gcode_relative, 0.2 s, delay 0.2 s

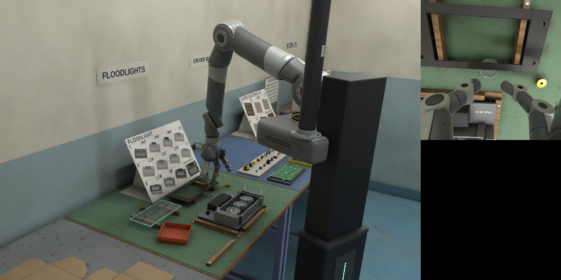R 537 57 84, -1 0 -100, 40 -92 0, 34, tips 0 -30 176, 30 125 157, 0 28 178, -30 124 157. Base. Camera -852 1114 830, 76 -57 -31, -59 -81 4

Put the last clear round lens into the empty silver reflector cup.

G91 G1 X-0.2 Y0.8 Z-17.0 A0.2 B-0.4 C-0.4 S34.4
